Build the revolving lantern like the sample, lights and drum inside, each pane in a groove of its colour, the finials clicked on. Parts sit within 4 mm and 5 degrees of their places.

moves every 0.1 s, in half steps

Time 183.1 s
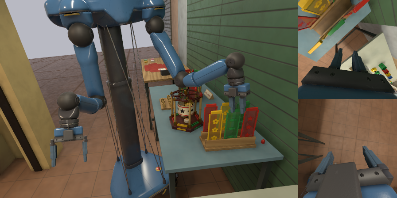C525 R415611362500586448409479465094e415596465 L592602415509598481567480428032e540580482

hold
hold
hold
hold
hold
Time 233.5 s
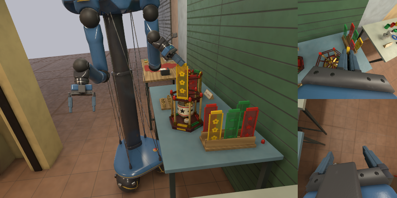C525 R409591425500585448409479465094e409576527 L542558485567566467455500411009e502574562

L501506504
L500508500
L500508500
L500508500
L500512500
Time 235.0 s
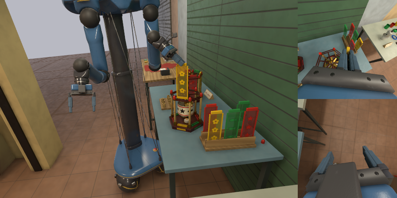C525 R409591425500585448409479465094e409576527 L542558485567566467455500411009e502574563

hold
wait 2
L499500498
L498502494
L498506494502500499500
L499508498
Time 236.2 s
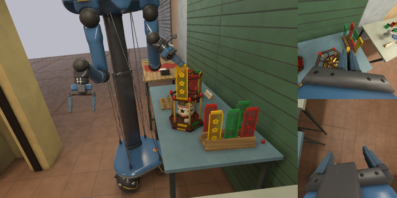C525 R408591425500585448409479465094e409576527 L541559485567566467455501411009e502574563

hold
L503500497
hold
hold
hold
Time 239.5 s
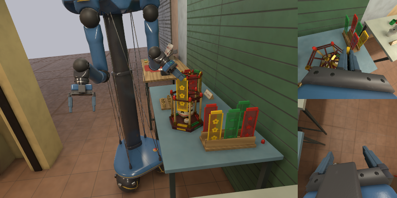C525 R409591425500585448409479465094e409576527 L542580485567566467456500410009e502576576

L500590500
L500584500
L498566501
L498548501498502501500
L500526500
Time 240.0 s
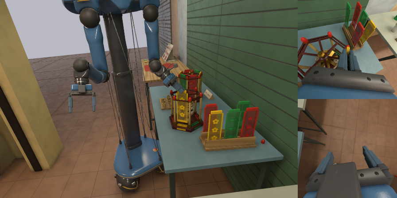C525 R409591425500585448409479465094e409576527 L542601485567566466456499410009e502576583

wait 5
L500498500
hold
hold
hold
L500502500
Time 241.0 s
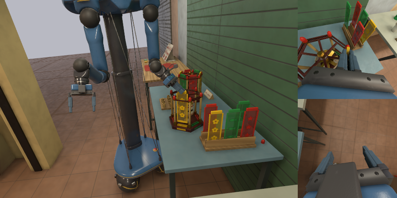C525 R409591425500585448409479465094e409576527 L542601485567566466456499410009e502576584

L498506501502500499500
L499510502
L500510500
L500510500
L500510500
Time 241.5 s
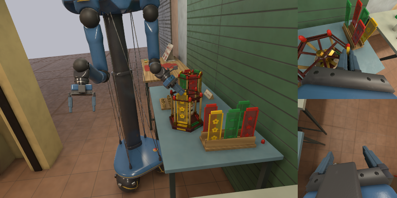C525 R409591425500585448409479465094e409576527 L542604485567566467456500410009e502576584

L500510500
L500510500
L501510502
L501512502
L500512500
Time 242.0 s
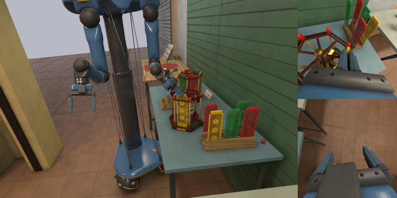C525 R409591425500585448409479465094e409576527 L542607485567566467456500410009e502576584

L500510500
L500508500
L500506500
hold
hold
L500502500500500500515
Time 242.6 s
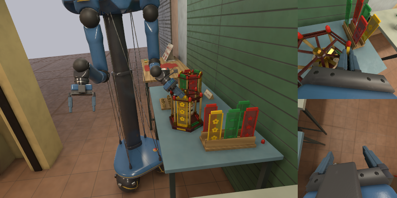C525 R409591425500585448409479465094e409576527 L542609485567566467456500410009e502576584

hold
hold
hold
L500500500
hold
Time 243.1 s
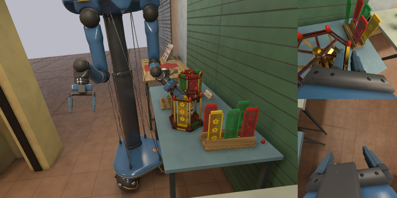C525 R409591425500585448409479465094e409576527 L542609485567566467456500410024e502576584

hold
hold
L486486508
L473472513
L469466516
L476468512500496500500
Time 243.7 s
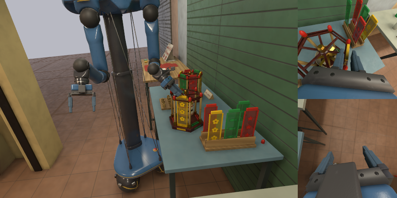C525 R409591425500585448409479465094e409576527 L538605487567566467456500410024e502576586

L505470488501486498500
L539472459501476498500
L557486435500472500500
L564500421500472500500
L566506421500474500500
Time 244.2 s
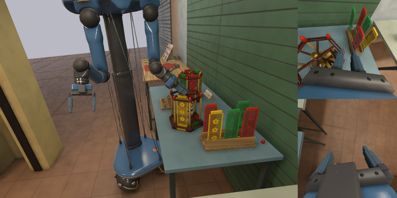C525 R409591425500585448409479465094e409576527 L547599475573566482475501403024e502575565

L567508423499474502500
L567510424499474502500
L564510429498476501500
L556508444498482501500
L543508460499486502500
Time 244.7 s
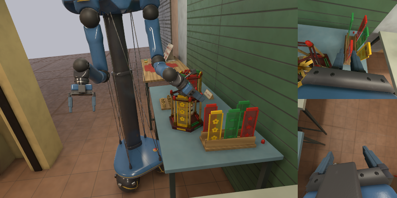C525 R409591425500585448409479465094e409576527 L563602457575566498497500400024e509563536

L525508477501492502500
L512504489500496500500
L503502497
hold
hold
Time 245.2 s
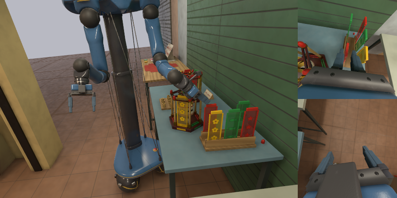C525 R409591425500585448409479465094e409576527 L569603453575567502503500400024e511559530

hold
L500500500
hold
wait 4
L501500502
hold
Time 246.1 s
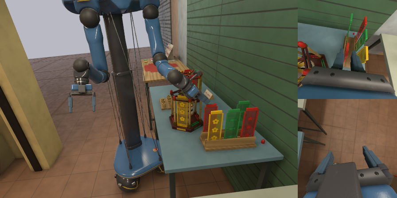C525 R409591425500585448409479465094e409576527 L569603453575567502503500400024e511559530

hold
hold
L510510499
L523520500
L527522501
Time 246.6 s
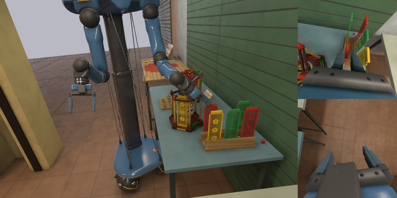C525 R409591425500585448409479465094e409576527 L571606453575567502503500400024e512558530

L527522501
L523520500
L516516500499500502500
L509508502
hold
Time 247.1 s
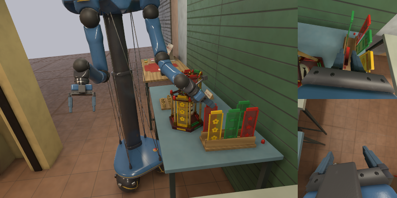C525 R409591425500585448409479465094e409576527 L577610453574567502503500400024e515557528

L500500500
L500500500500500500482
hold
hold
hold
hold
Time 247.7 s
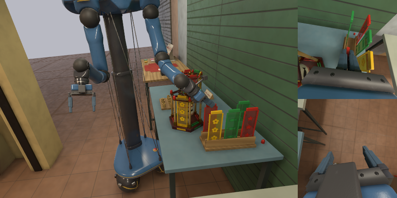C525 R409591425500585448409479465094e409576527 L577610453574567502503500400009e515557528

hold
L500500500
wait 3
L500480500
L500460500
L500450500
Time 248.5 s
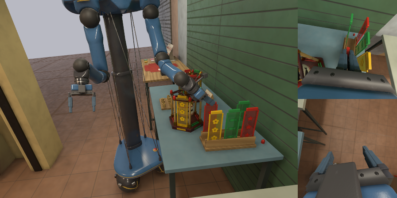C525 R409591425500585448409479465094e409576527 L577606453574567502503500400009e515557529

L500448500
L500452500498496501500
L499460502499492502500
L496468501496482509500
L494476500493474514500
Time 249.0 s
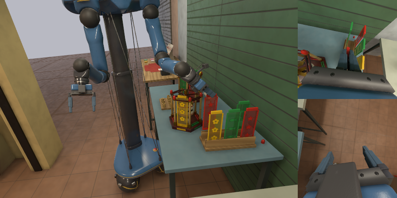C525 R409591425500585448409479465094e409576527 L576595453572569504507499400009e515556527

L493480498491470515500
L491480498492470517500
L489478497492470517500
L486478495491470515500
L483478492491470515500
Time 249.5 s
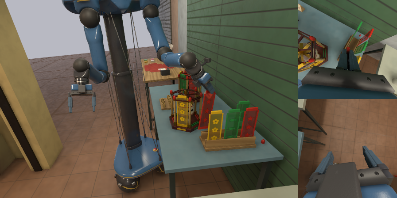C525 R409591425500585448409479465094e409576527 L573589452557581518538494408009e519547519

L483476490492470517500
L483476490492470517500
L482476488492470517500
L482474486491468515500
L482472486490468515500
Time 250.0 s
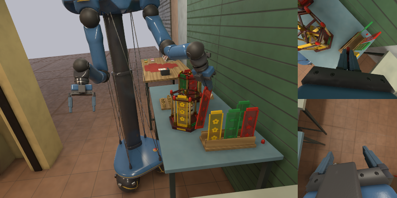C525 R409591425500585448409479465094e409576527 L568582449537589525564495424009e524535511

L482472486490470515500
L483472484491470515500
L483472484492470517500
L483472482490470515500
L485470481490470515500
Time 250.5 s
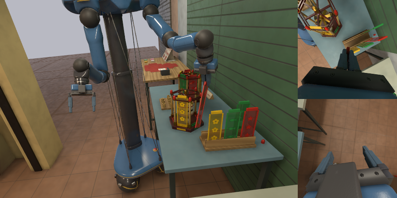C525 R409591425500585448409479465094e409576527 L563575444516596524584499446009e528524505

L485470481491470515500
L483470484491470515500
L483470484491470515500
L485470481490468515500
L486470479490468515500
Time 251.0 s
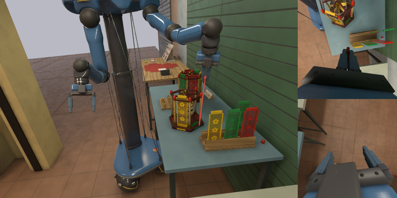C525 R409591425500585448409479465094e409576527 L559566439496598517596509473009e533515503

L487470481491472515500
L487470483493474514500
L488476487495478512500
L491482490496484507500
L497490495497490503500
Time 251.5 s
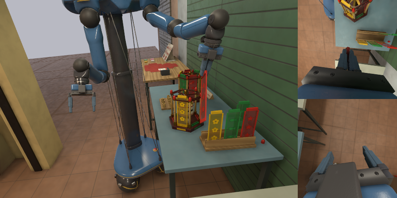C525 R409591425500585448409479465094e409576527 L556560435483598509598518493009e536510503

L499496498
hold
hold
B501499503
B503497511
B506493524
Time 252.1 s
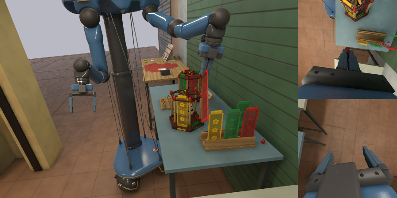C525 R411591424500585448409479464094e410576526 L557559435482598508598519497009e537511503

B510490536
B513487547
B515485556
L501502498 B517483563
B519481569
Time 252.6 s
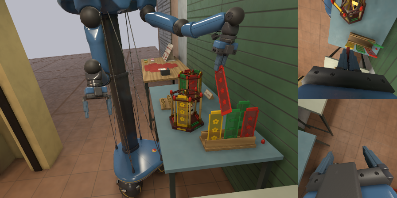C525 R437591410510585449418479448094e417576510 L579559448480598504597519516009e546511512

B520480573
B521480575
B521481574
B520481572
B518482567
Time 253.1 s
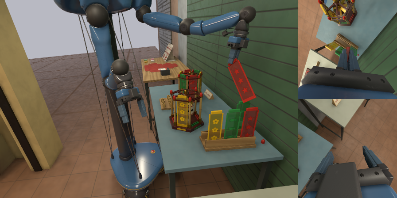C525 R477591399523585453434479428094e434576489 L604559473480598499590519540009e557511527

B516484561
B514487552
B511489542
B508491530
B505495519
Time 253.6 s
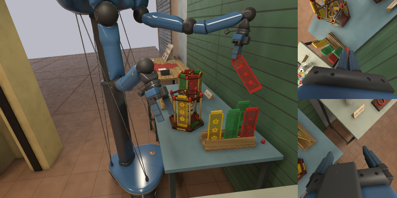C525 R510591398532585459450478416094e447576478 L619559496481598495580519558009e561511538

hold
hold
hold
hold
hold
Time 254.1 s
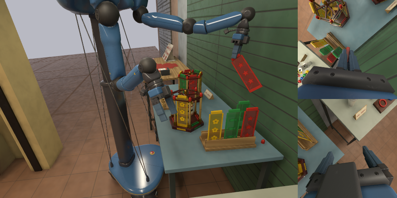C525 R512591399533585459451478415094e448576478 L620559499481598494578519559009e561511539

hold
hold
L497502497499494502500
L493504496497486505500
L488506493494476508500
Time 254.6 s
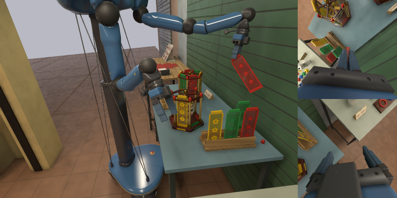C525 R513591399533585460451479415094e448576478 L620560498479598492575521563009e561511540

L487508491492470510500
L487510489493468512500
L489508488493468512500
L488508487491468513500
L486508487491468513500
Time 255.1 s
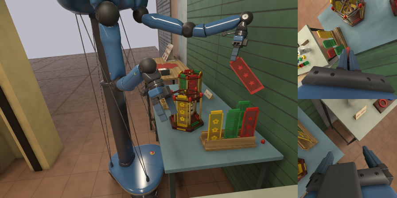C525 R513591399533585460451479415094e448576478 L617562495473594478550533580009e561517543

L485508490493468514500
L485506490493468514500
L485504490493466512500
L485506491493466512500
L483504492493468514500
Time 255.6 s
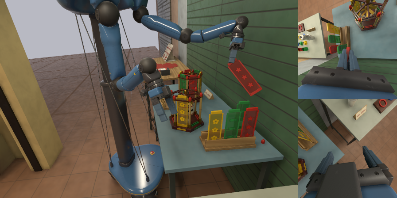C525 R513591399533585460451479415094e448576478 L613564492471588463518543589009e558527546

L482502494493468514500
L478500495493468514500
L477498498493468514500
L477496500494468516500
L476494502494468516500
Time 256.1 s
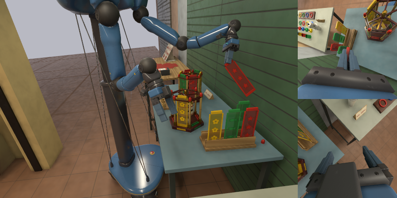C525 R513591399533585460451479415094e448576478 L607564491473582449484548586009e552539551

L472492503494468516500
L470492506496468516500
L469490508496470516500
L467488509496470518500
L465488509496468518500
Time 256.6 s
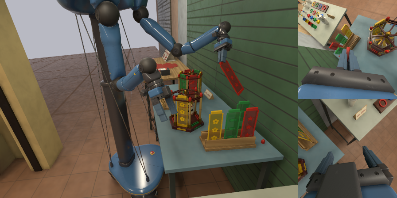C525 R513591399533585460451479415094e448576478 L599562493478576438452547574009e544550556

L466486511496468518500
L466484513496470518500
L467484515498470517500
L465484515499470519500
L465484515497470519500
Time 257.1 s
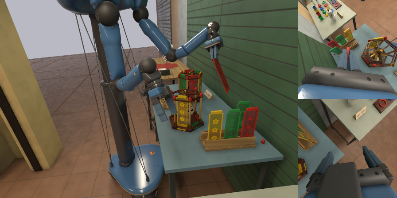C525 R513591399533585460451479415094e448576478 L590558496486571432427539556009e534559561

L465484515497468519500
L465484515499468519500
L465482515499470519500
L465482515499470519500
L465486515499470519500
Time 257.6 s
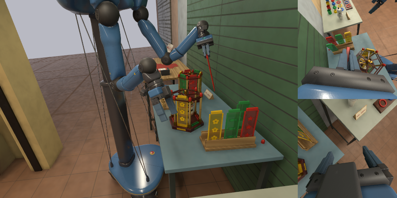C525 R513591399533585460451479415094e448576478 L579553501496568427407523527009e525565565

L467488515497470519500
L473488513497472519500
L476490512499472519500
L484496508499474519500
L490502503499478519500
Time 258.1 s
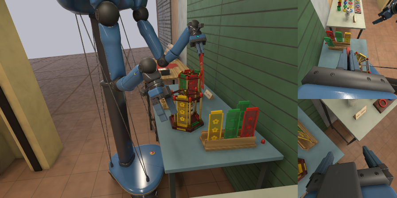C525 R513591399533585459451479415094e448576478 L572550504504567425400506500009e518569567

L496514501499486513500
L498524501499494504500
L500524500501498502500
L500516500
hold
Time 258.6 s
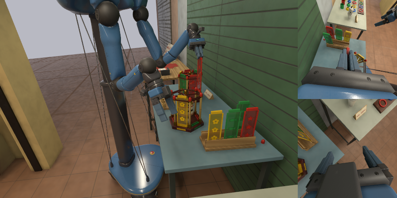C525 R513591399533585459451479415094e448576478 L572555504505567426400499493009e514571569

hold
hold
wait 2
L498502501500498500500
L498506501
L498508501500498500500
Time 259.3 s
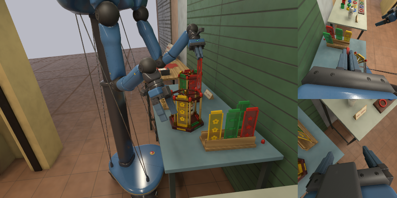C525 R513591399533585459451479415094e448576478 L572556504506567426400500492009e513571569

L498510501
L500510500
L500510500
L500510500
L500510500
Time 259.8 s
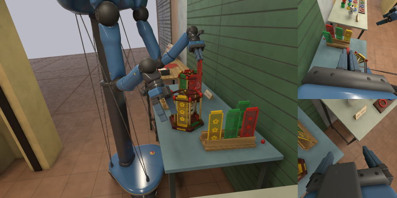C525 R513591399533585459451479415094e448576478 L572559504506567426400500492009e511572570

L500510500
L500510500
L498506501
L498502501
L500500500
hold
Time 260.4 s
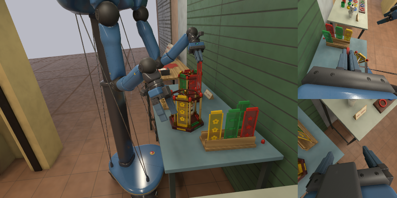C525 R513591399533585459451479415094e448576478 L571561504506567426400500492009e510572570

hold
L500518500
L500540500
L500562500
L498580501
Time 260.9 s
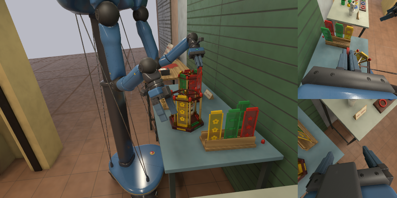C525 R513591399533585460451479415094e448576478 L572569504506567426400499492009e505574572

L498590501
L501594502
L501592502
L500584500
L498568501
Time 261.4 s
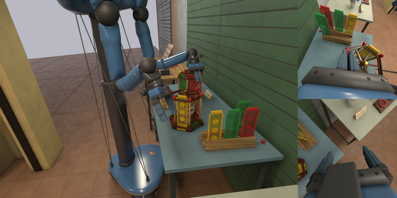C525 R513591399533585459451479415094e448576478 L572596504506567426400499492009e496576575

L498548501
L498524501
L500506500
hold
hold
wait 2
